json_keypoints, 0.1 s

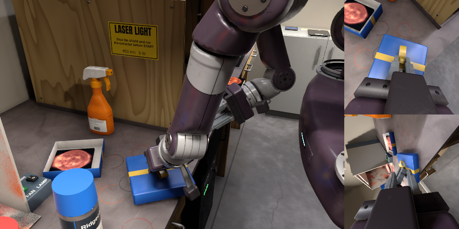R 364 -124 127, 73 48 -50, -41 -28 -87, 30. L 443 0 57, 46 -49 -74, -74 -68 -1, 17. Camera 216 514 501, 31 -82 -47, -93 -36 1
{"right": {"points": [276.8, -181.5, 186.4, 374.2, -117.2, 148.8, 353.7, -131.3, 105.1]}, "left": {"points": [387.8, 59.1, 145.4, 429.5, -12.7, 56.8, 456.7, 12.4, 57.0]}}

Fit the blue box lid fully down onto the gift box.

{"right": {"points": [276.5, -181.5, 186.5, 373.9, -117.2, 148.9, 353.4, -131.4, 105.3]}, "left": {"points": [391.7, 59.7, 180.6, 436.5, -9.1, 92.0, 457.3, 10.0, 92.2]}}
